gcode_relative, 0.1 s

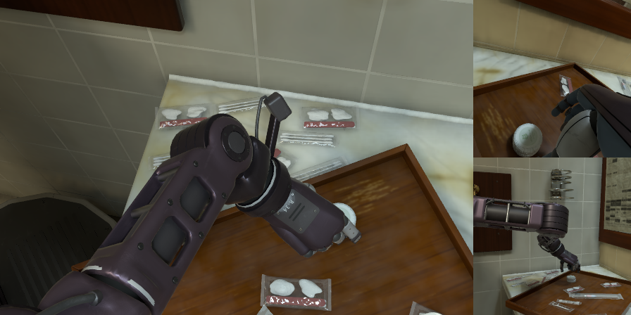R 526 -394 65, 35 9 -93, 26 -97 0, 41, tips 13 3 105, 13 76 105, 5 36 62, -8 34 55, -18 34 49. Camera 353 -554 688, 18 42 -89, 85 -53 -8

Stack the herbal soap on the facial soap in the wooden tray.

G91 G1 X-13.9 Y3.3 Z12.1 A0.0 B0.0 C0.0 S42.2
